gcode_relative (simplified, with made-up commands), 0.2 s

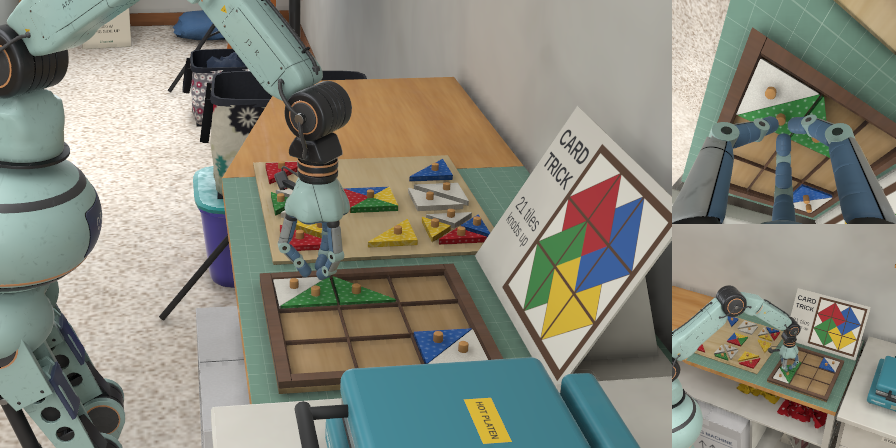R 441 -374 64, 0 -1 -100, 100 0 0, 13, tips 0 -16 145, 12 7 144, -12 6 144. Base. Camera 242 -1875 842, 14 90 -42, 99 -14 2

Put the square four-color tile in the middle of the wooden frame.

G91 G1 X11.7 Y30.2 Z8.9 A-0.1 B-0.1 C1.0 S23.3
